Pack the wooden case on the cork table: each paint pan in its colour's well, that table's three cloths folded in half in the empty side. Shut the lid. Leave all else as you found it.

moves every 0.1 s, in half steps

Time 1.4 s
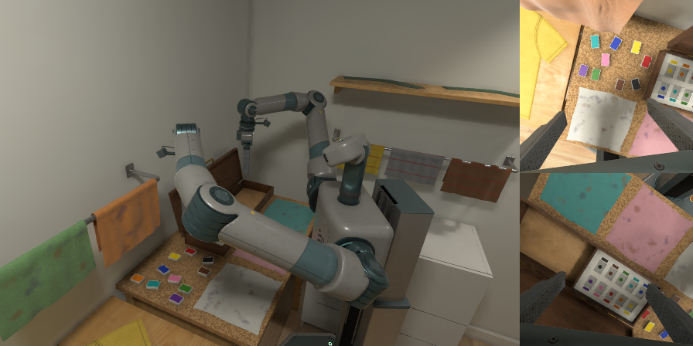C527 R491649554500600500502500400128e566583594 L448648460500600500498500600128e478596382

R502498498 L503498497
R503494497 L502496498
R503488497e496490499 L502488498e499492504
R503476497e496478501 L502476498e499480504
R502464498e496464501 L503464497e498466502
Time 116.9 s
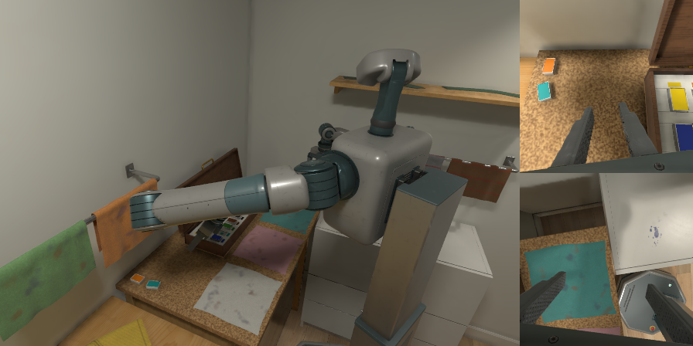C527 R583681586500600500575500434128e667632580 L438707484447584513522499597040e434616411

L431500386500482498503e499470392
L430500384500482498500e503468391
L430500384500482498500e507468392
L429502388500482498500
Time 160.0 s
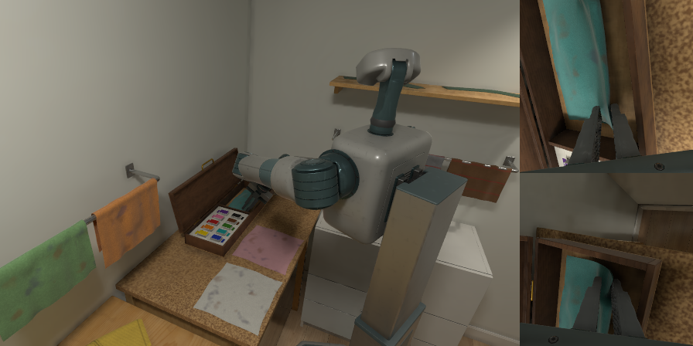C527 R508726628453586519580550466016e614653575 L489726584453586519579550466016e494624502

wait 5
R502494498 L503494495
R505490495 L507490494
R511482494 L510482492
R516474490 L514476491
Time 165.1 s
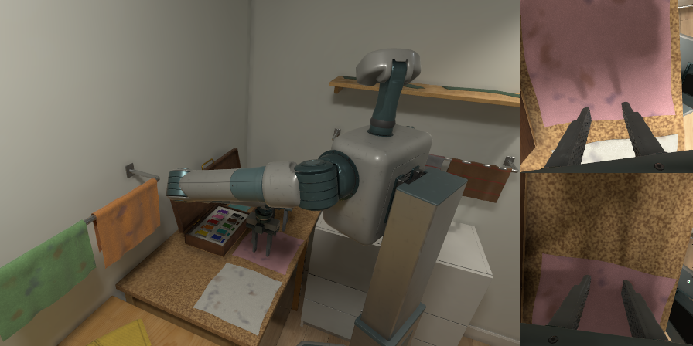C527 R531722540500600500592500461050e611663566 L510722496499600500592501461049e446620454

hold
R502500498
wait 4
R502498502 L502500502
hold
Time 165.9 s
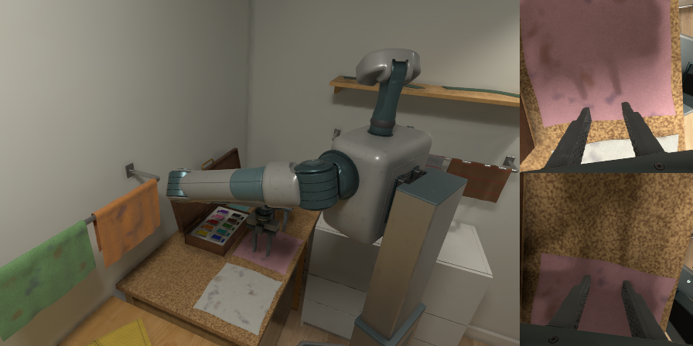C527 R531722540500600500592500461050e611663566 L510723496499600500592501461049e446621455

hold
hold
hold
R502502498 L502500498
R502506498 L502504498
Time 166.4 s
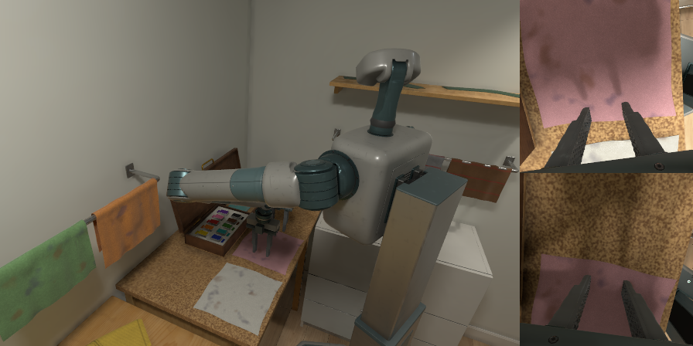C527 R531722540500600500592500461050e611663566 L510723496499600500592501461049e446621455

R501514496500502500500 L502512498500502498500
R501520496498504500500 L499520496500504498500
R501526496498506500500 L499526496500506498500
R501530496500506500500 L499528496500506500500
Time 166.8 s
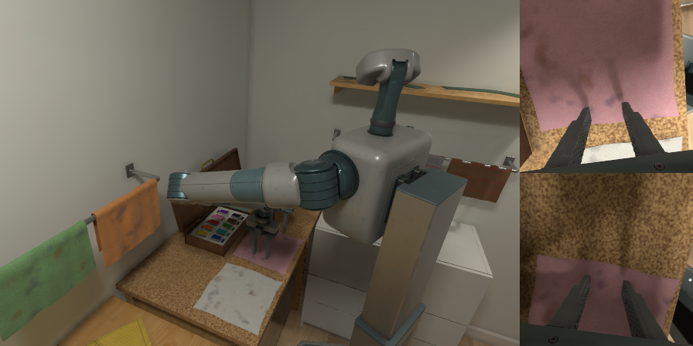C527 R531726539500600499591500459050e612665565 L510726496500600500591500459049e446622454

R502530498500506500500 L501528496
R502526498 L502526498
R502520498 L502522498500502500500
R502516498 L500516500
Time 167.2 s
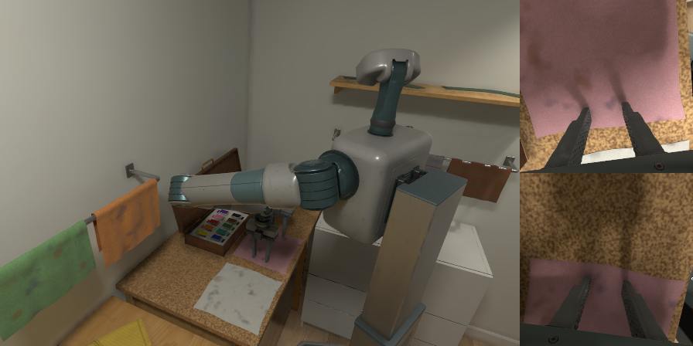C527 R531730539500600499590500457050e613666563 L510730496500600500590500457049e447625454

R502512498 L502512498
hold
R500504500
hold
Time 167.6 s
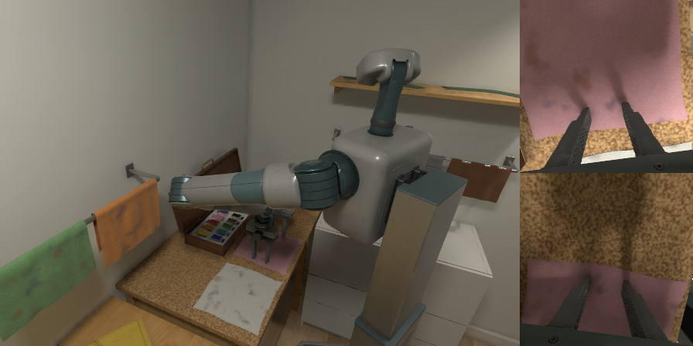C527 R531731539500600499590500457050e613667563 L510731496500600500590500457050e447626454

hold
hold
R502502500500500500495 L502502500500500500495
hold
hold
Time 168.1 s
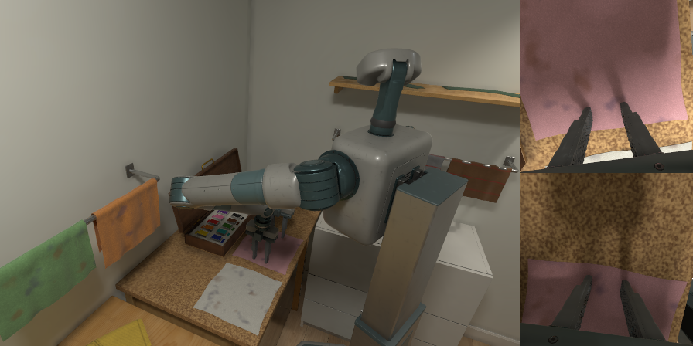C527 R531731539500600499590500457045e613667563 L510731496500600500590500457045e447626454

hold
R502502498500500500494 L502500500500500498494
hold
hold
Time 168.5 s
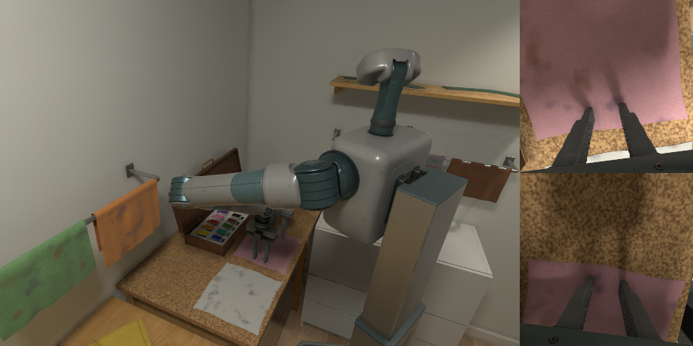C527 R531731539500600500590500457040e612667563 L510731496500600499590500457039e447626454

hold
R502502498500500500494 L502502498500500500495
hold
R502502500500500500495 L502502498500500500494
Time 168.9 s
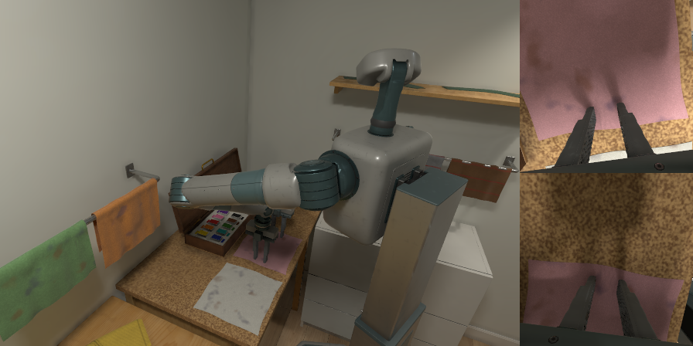C527 R531731539500600500590500457030e612667563 L510731496500600500590500457029e447626454

hold
R502502500500500500494 L503502497500500500495
hold
R502502500500500500494 L503502497500500500494
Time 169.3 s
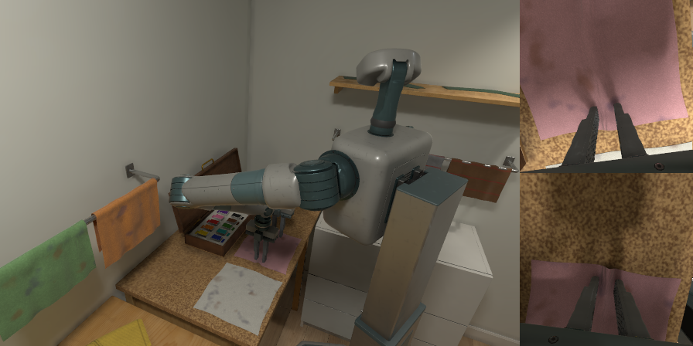C527 R531731539500600500590500457019e612667563 L510731496500600500590500457020e447626454

hold
R502502500500500500495 L502502498500500498494
hold
R502502500500500500493 L502502498500500498493
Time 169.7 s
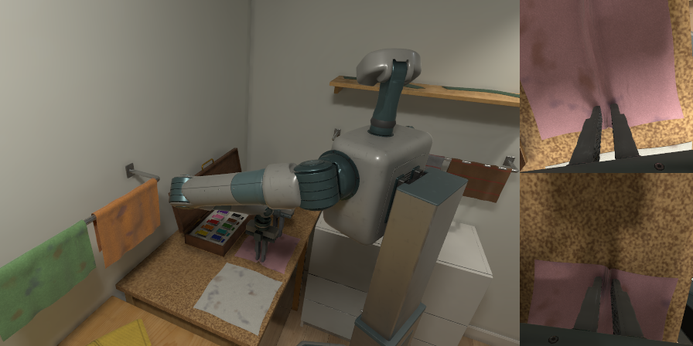C527 R531731539500600500590500457007e612667563 L510731496500600500590500457007e447626454

hold
hold
R502502500500500502495
hold
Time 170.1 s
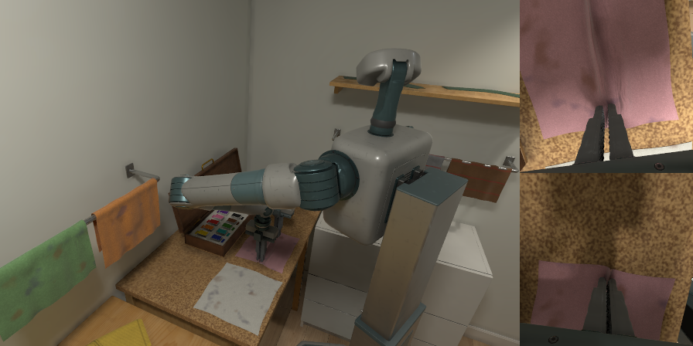C527 R531731539500600500590500457002e612667563 L510731496500600500590499457007e447626454

hold
R502502500500500500500
hold
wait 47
R502498500 L502496498
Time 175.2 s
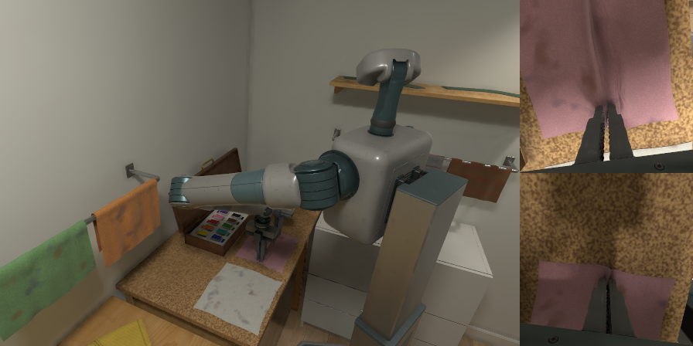C527 R531731539500600500590500457002e613667563 L510731496500600500590499457007e447626454

R502490500 L502490498e499488506
R502478500 L502476498500500500495
R502462500 L502462498
R502446500 L502446498
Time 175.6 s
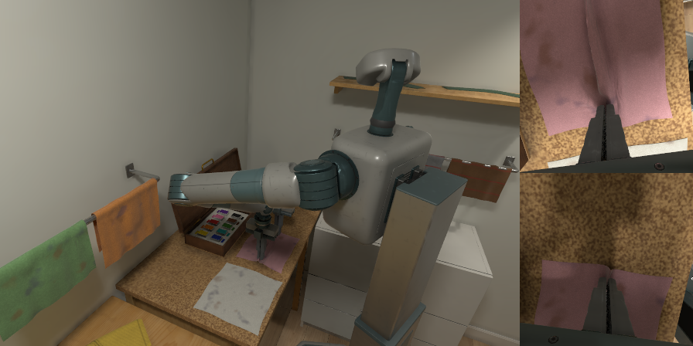C527 R531728539500600499590500457002e612666564 L510728496501600500590499457002e447624454

R502432500 L500432498
R502418500 L500418498
R502408500e476446542 L500408498
R502400500e472420559 L500400500
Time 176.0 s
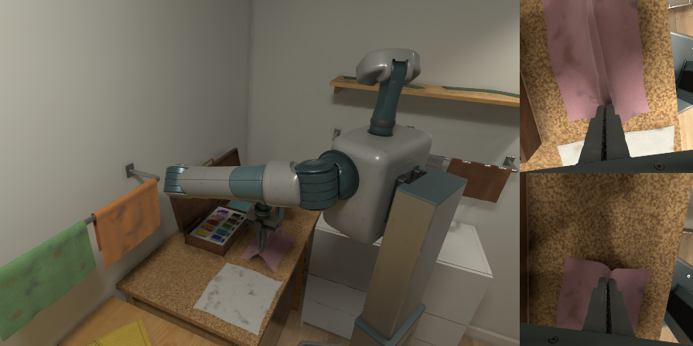C527 R531715539499600500590501457002e611662567 L510715496501600500590500457002e444616454

R501394504e468398570 L500396502
R499396513500500500500e472396567 L498398511500500502500
R495402526e479394564 L495404524
R490416547501500504500e492400557 L489418545501498504500
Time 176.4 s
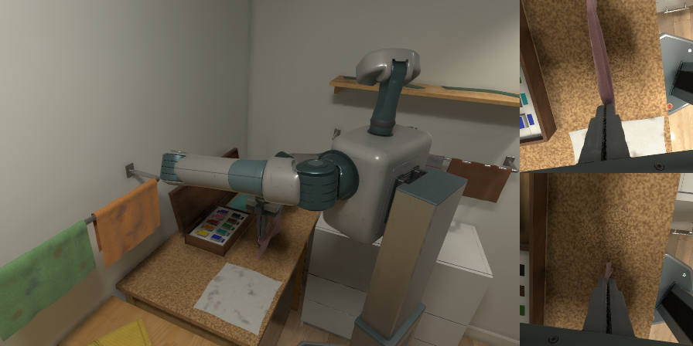C527 R530700542499600500590501457002e607646578 L509699498500600501590500457002e442605455

R482430567501498506500e502414547 L484432567501498506500
R479446584504498507500 L479446582502498508500
R475454591504498507500 L477454591504498509500
R475458595504500507500 L477458593504500509500e525462548
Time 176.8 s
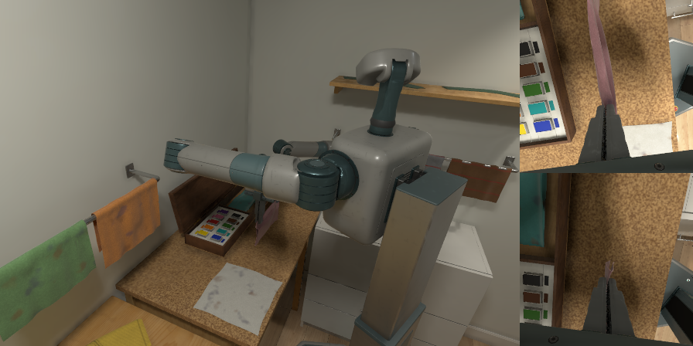C527 R527691554496600501591504458002e608634584 L506691511496600501591504458002e444597460

R474460596504500509500 L477460593504500509500e524462546
R471462594506498509500 L473464592504500509500
R470466597506498509500 L471468592504498509500
R465474595506498509500 L467476593506498509500
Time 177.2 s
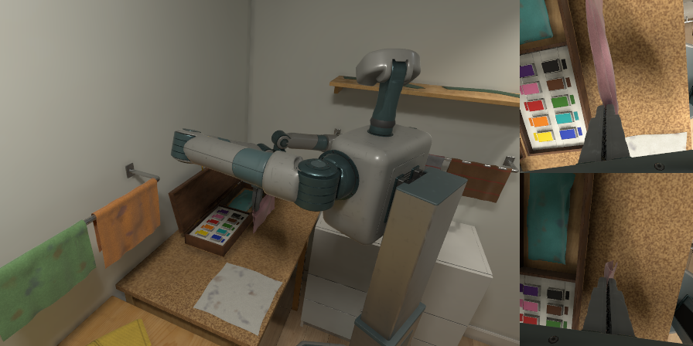C527 R522685570491600503591509459002e610629587 L502685526492600503591509458002e448592468

R461484596506500509500 L463482594506498509500
R457490595506500511500 L459490595506498509500
R453494596506500511500 L457494593506498511500e532498544
R453496594506498511500e481500496 L455498594504498511500e534498544
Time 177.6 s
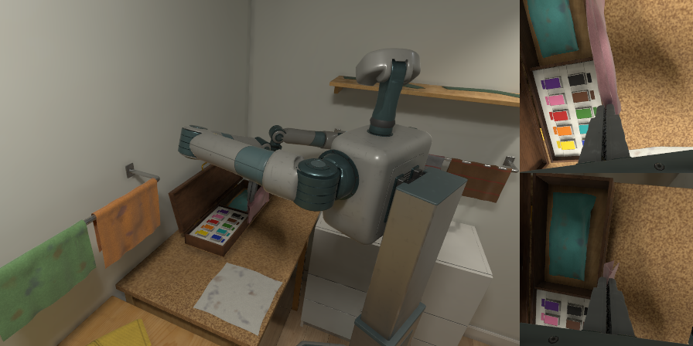C527 R515684585486599505590515459002e609626588 L495684541487599506590514460002e453591474

R455498594506498511500 L454498592506500511500e534502544
R455498594506498511500 L452500592506500511500e536508545
R455498594506500511500 L452500592506500511500e538510545
R453496594506500511500 L452500592506500511500
